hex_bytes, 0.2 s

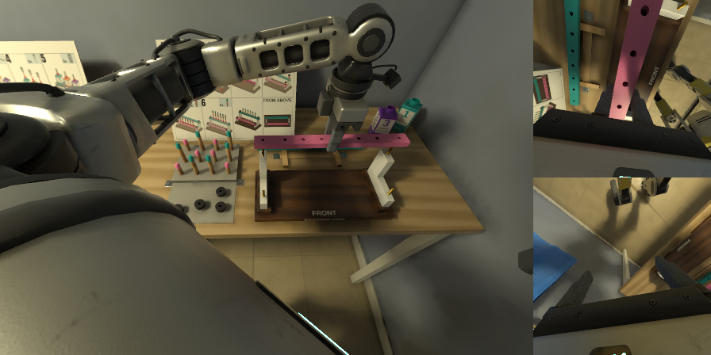R 303 199 17, 0 100 0, -80 0 60, 110. L 146 316 348, 0 100 1, 1 1 -100, 29. Base. Head 37 53. Camera 490, 0 79 61, 100 0 0

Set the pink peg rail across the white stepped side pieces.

800800800800800800000800A39876800800800FFF800800800800800
